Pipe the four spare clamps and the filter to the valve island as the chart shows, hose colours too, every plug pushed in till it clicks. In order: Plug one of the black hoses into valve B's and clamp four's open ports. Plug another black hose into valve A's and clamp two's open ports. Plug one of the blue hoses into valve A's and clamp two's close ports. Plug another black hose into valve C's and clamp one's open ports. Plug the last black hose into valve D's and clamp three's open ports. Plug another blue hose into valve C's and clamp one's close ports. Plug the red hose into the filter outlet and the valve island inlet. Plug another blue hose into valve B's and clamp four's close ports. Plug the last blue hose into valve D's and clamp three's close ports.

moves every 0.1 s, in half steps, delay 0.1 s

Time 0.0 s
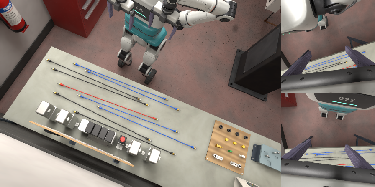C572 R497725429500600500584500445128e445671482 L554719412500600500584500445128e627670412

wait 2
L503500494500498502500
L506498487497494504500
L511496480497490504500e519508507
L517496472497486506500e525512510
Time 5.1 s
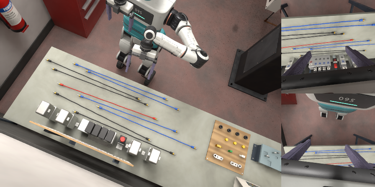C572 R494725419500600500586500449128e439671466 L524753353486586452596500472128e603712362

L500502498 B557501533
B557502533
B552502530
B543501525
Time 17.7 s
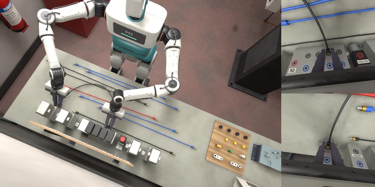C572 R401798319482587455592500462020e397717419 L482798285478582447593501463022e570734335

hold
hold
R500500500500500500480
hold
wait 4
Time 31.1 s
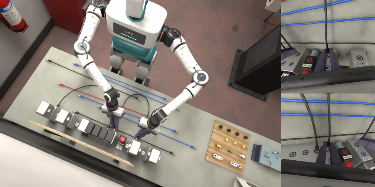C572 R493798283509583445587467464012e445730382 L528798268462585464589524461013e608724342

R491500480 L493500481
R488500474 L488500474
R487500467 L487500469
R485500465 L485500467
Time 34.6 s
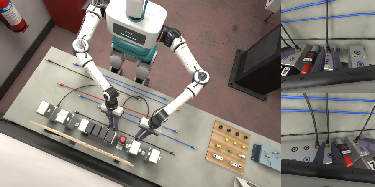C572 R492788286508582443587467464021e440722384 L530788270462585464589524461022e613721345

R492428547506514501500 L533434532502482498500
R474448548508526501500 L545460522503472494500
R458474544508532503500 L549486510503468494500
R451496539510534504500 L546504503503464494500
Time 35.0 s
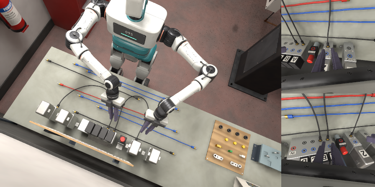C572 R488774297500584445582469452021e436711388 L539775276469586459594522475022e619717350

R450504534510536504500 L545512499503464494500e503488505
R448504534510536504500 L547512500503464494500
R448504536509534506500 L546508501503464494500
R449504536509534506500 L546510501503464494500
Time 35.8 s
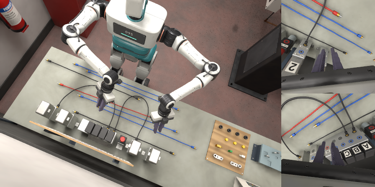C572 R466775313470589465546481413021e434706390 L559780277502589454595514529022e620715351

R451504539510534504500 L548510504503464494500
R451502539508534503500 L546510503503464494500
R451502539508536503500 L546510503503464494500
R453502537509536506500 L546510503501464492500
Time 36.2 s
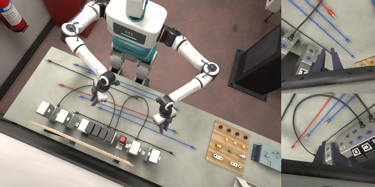C572 R455776321460589479522487403021e432706391 L570782278517589458583509555022e619715350

R455502537509534506500 L546510505501464492500
R453502537510534504500 L546508505501464494500e489494494
R453502539508534503500 L546508505503464494500e489496494
R453504539507534505500 L545508507503464494500e489496494
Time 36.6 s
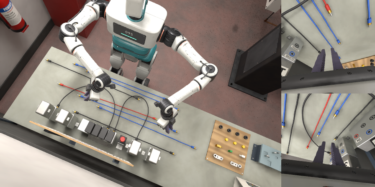C572 R444776329454589497495494400021e431707391 L580784279532588466565505576022e616715348

R455516539509534506500 L543510507503466494500e487500492
R460534536508532503500 L544514505501466494500
R471564526506524503500 L543528507501466494500
R482586513504514503500 L538544506501468494500
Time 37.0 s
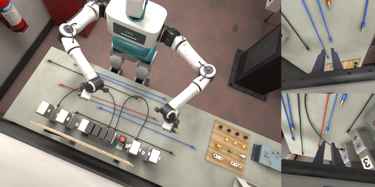C572 R434784338453587515470500405021e428712391 L591788281544587480539501592022e614716346

R493586505 L522560504503482496500
R500570500 L508562501500494498500
R502538500 L502536502
R500510500 L500510500
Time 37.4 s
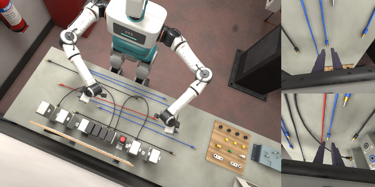C572 R434799339452586517467500405021e428720389 L594799282548586485531500595022e612720344

hold
hold
hold
hold
hold
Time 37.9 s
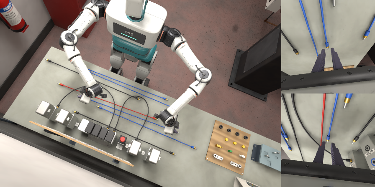C572 R433799338452586516468500405021e428720389 L594799282548586484531500595022e612720344

R500500502
hold
hold
R500502500 L500504500
R500520502 L502522498502502502500
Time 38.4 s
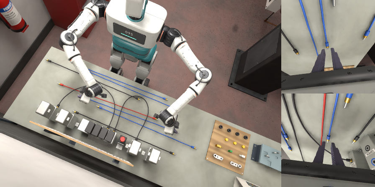C572 R433799339452586516468500405021e428720390 L594799281548586484531500595022e612720344

R497540504 L505538497502504502500
R498544502 L504544499500504500500
R500538500 L502540500
R500522500 L500524500
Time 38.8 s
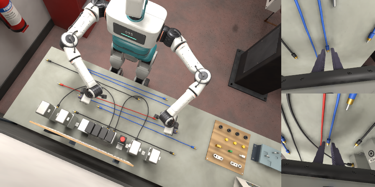C572 R433807339452586516468500405021e428724389 L595807281547587484533500594022e611724344

R500508500
hold
hold
R502500500500500498479 L500500500500500500479
hold
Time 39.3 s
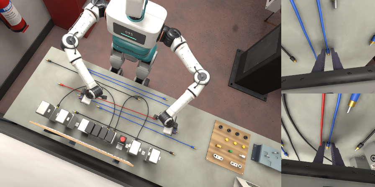C572 R433809339453587516468500405021e428725389 L595809281547587483534500594022e611724344

R500500500500500500500
hold
hold
hold
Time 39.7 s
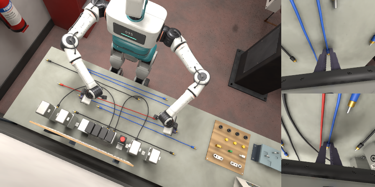C572 R433809339453587516468500405013e428725389 L595809281547587483534500594013e611724344

R500482500500498500500 L500482500500502500500
R502448498498496500500 L498446500500506502500
R507420495496490499500e492442513 L494416501500514502500
R511406492496480497500e489436518 L488402502499522504500
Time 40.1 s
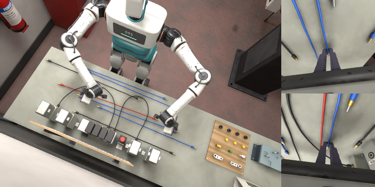C572 R434801339453587514470499405013e427718390 L594801281545587481537501593013e615720346

R516404488496474497500 L484400501499528504500e532464528
R520404487494472497500 L480400501499532504500e528466527
R527408486492470497500 L475408502499534504500e524474524
R535416481492468497500 L469418503499534506500e521480522
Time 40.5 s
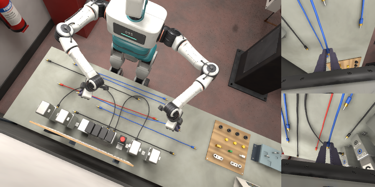C572 R438780336453588500490495401013e424705396 L590779281537588471557503582013e621713352

R544428477494468497500 L463430506497534506500
R553440474494466497500 L458444509497534504500
R561450472492466497500 L452454510499534504500
R566460470491466494500 L447462512499534506500
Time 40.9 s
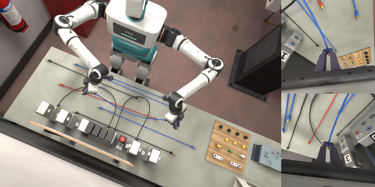C572 R448765331457589484516490402013e427698397 L582765283524589461577507564013e624711355

R570468469493466495500 L443470513499536506500
R574474468492468497500 L441474515499536506500
R577476466492468497500 L441478515499536508500
R577476466491466494500 L441478515497534508500
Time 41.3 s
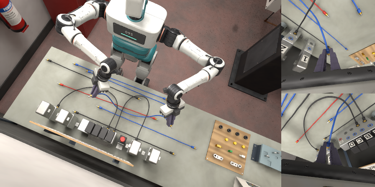C572 R464758324466589469540484410013e432696395 L569758286509589456591511541013e625710356

R576476468491466494500 L441476517497534506500
R576476470492466497500 L440476519499536506500e498490502
R576478468492466497500 L441480517499536506500
R575482466491466494500 L441482515499536506500
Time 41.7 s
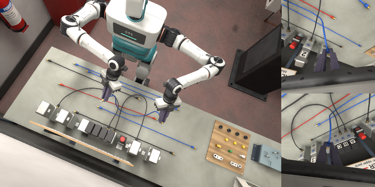C572 R481753317478588457561478424013e438696393 L556753289493588454598516515013e625708356

R569494463491466494500 L440490510499534506500
R561506459493466495500 L441502504499534506500
R550528455493468495500 L444526493499534506500
R533552449492472497500 L451550480499532508500
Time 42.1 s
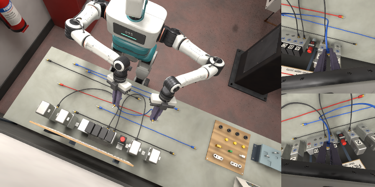C572 R496752309494585448577471444012e441700390 L542752291477587457597520488013e622709354

R511574447492476497500 L458570469497528506500
R494584450494480497500 L468584460497522504500e488524484
R483586453496486497500 L475588455499516504500e481522481
R479586452496490497500 L479588452499514504500
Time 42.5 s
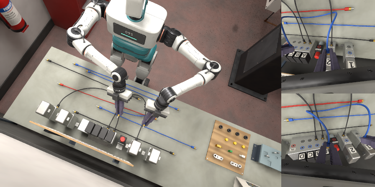C572 R498769298505583445585468459012e440713386 L534768283466586462592523469013e619715350

R481578454496492497500 L481580452498510502500
R481562456498496500500 L481566454
R485540469 L485544465
R494518487
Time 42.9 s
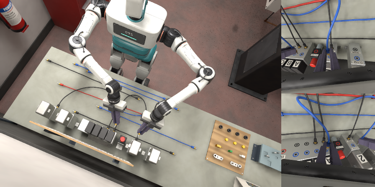C572 R494784288509582444587466464012e442723384 L529784273463585464590524463013e612720345

L500502498
hold
hold
R495500491 L498502489500504500500
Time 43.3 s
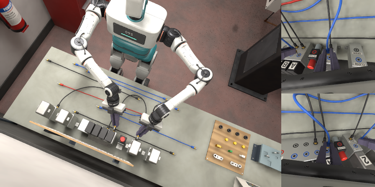C572 R494785287508582444587466464012e442723384 L529785272463585463590524463013e612720345

R493500483500498500500 L495502481500506502500
R495502483 L493502479
R494500485 L493500483
R493498483 L493498483498500500500
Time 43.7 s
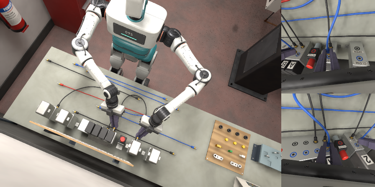C572 R493785284509582444587466465012e444724383 L528786268461585464589524461013e609721343

R491498480 L493500481
R488498474 L490500474
R485498467 L487500469
R483498465 L485500465
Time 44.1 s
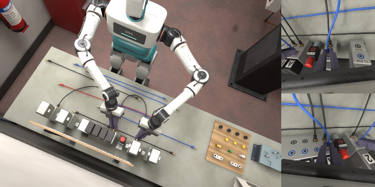C572 R492785282509583446587467464012e448726382 L527786267462586465589524461013e605722341

R482500461 L484500461
R482500461 L487500467
R487498469
R489498478 L492500476
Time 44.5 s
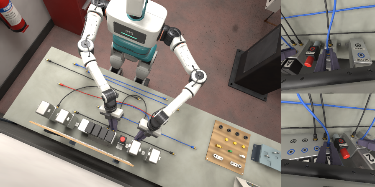C572 R491785280510584447587467464012e450727382 L527786266462586467589524461013e603722340

R494498487 L496500487
R497498495492502501500 L499500494
R498498502 L500500498
R498498502 L500500500
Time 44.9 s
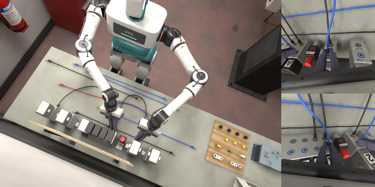C572 R491785280509582444587466465012e446725382 L526786266461585465589524461013e607722342

R498498502
hold
hold
R500498502500500500518 L500498500500500500518
hold
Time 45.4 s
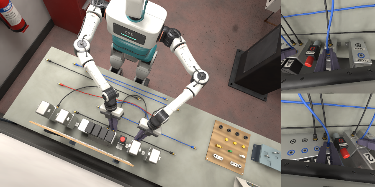C572 R491785280509582443587466465012e446725383 L526786266461585464589524461013e607722342

hold
hold
hold
hold
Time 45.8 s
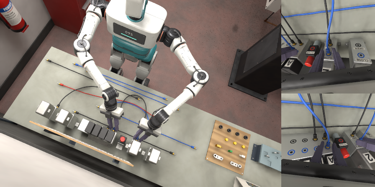C572 R492785281509582443587466465030e445725383 L527785266461585464589524461031e607722342

R498486512 L507488505e509490506
R501458533 L517464519e524480514
R498440550500504502500 L529446533500498500500e537474522
R496442562501510504500 L538444543500494498500e548482530
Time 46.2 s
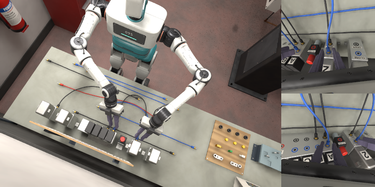C572 R491777287508582443587466464030e440719385 L530779270461585463589524461031e612718345

R478462557503518509500 L545462532501486496500e540486527
R454484543504526511500 L554488507501478494500
R436500530506532513500 L557506485501472492500
R431506525506532513500 L557514475501470492500
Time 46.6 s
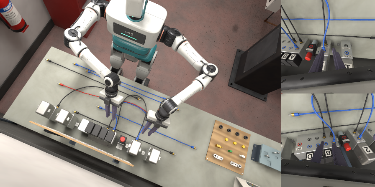C572 R482772297491583445581474448030e436711388 L542774272471586458595520476031e618716349

R433504526504532513500 L557516473501470492500
R433504528504532515500 L557516473501470492500
R433504528504532515500e508480503 L555516473501470494500
R433506528506532513500e508486501 L555516475499470492500
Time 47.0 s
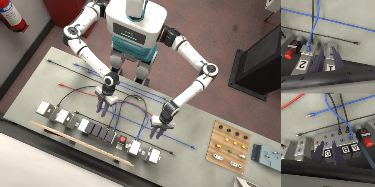C572 R467773303470582451568483429030e436707389 L554778266486588454599515498031e618716349

R433504528504532513500 L557516475499470492500
R433504528504532515500 L557514475499470492500
R434502530504532515500 L557516475501470492500
R436502530504534515500 L557514475501470492500e487494494
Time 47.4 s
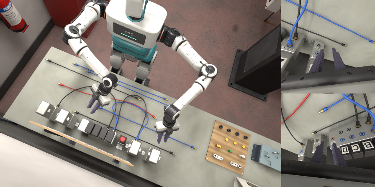C572 R452774309451579463550491414030e436706389 L567781261502588453597509521031e616717348

R435504528504532513500 L557514475499470492500e483494491
R435506528504532513500 L555512476499470492500
R435516526504532515500 L556516477499470492500
R438534520504530513500 L555518473499470492500
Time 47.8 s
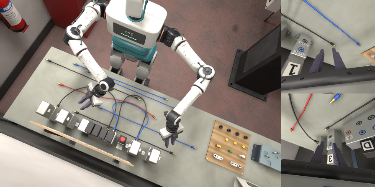C572 R438776315436574480527497404030e438709388 L579784256518587455590504543031e612716346

R446558505504524511500 L548532469501472494500
R463580488503512507500 L532550463501478494500
R481586479500504502500 L517558460499486496500
R489576478 L500554465498494498500
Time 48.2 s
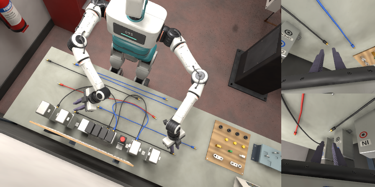C572 R429792314430571489516500401030e442721384 L587794248529587460581500558031e603721340

R494552485 L492538476
R499522494 L493518491
hold
hold
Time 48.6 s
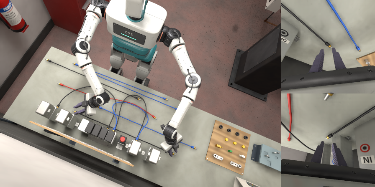C572 R428799312430571489516500401030e444726383 L586799245529587460581500559031e599724338

R500500500
L501510496500498500500
L503528494500496500500
L503542494500496500500
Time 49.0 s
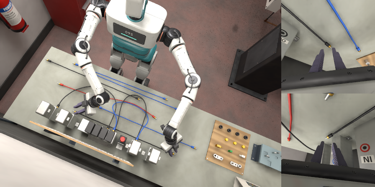C572 R428799312430571489516500401030e444726383 L587802244530587460580500560031e597726338

L503542496500496500500
L502530498
R500500500 L500514500
hold
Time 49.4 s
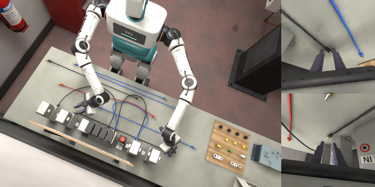C572 R428799312430571489516500401030e444726383 L587809244531587461579500561031e595730337

hold
hold
L500500500500500500470
hold
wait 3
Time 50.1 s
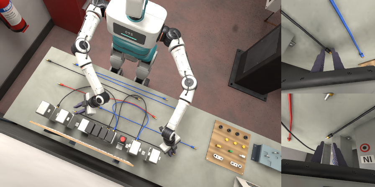C572 R428799312430571489516500401030e444726383 L587809244530587460579500561013e595730337

hold
hold
hold
R505520497500504500500
R507538493500508500500
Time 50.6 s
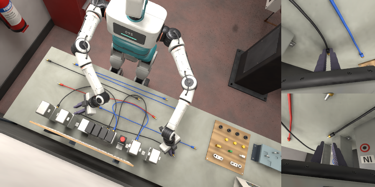C572 R428800311430571490515500401030e445727383 L587809244531587460579500561013e595730337

R507544493
R503538496
R500524498500500502500
hold
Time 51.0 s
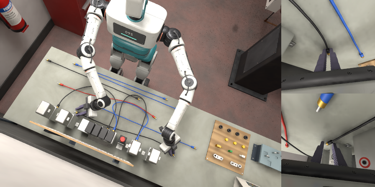C572 R429808310429570491512500401030e450734382 L587809244531587460579500561013e595730337

R502502500
hold
R500500500500500500470
hold
R500500500
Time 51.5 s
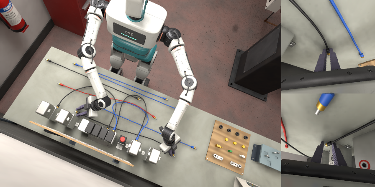C572 R429808311429570491512500401030e451734382 L587809244531587460579500561013e595730337

hold
hold
hold
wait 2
R503464505500498498500 L503464507500502500500
